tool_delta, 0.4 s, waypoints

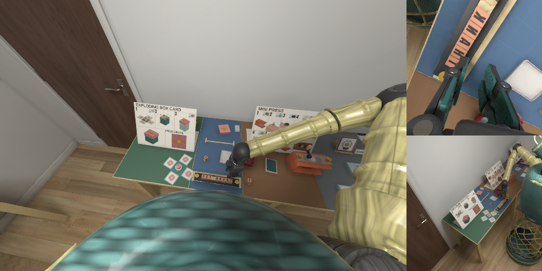R 159 741 322, -6 100 3, -11 -4 99, 28. Base. Camera 820, 0 78 62, 100 0 0

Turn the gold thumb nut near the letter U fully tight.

R599554504493504465503 B500500500
